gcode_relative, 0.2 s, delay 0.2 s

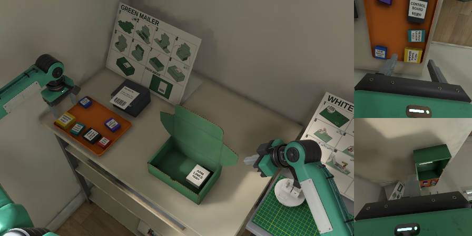R 665 -37 971, -1 62 -78, -100 0 0, 0. L 501 650 907, -2 1 -100, -100 3 2, 74. Base. Camera 81 -187 1896, 50 37 -78, 59 -81 0

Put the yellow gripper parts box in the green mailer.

T2 G91 G1 X0.1 Y0.5 Z-0.5
